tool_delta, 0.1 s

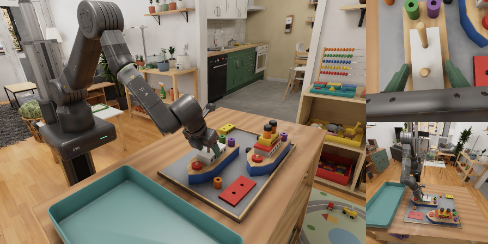R 71 403 640, 33 87 37, 75 0 -66, 67. Base. Camera 1271, -2 41 91, 100 6 0

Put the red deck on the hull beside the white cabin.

R505504472500500500500 B500500500
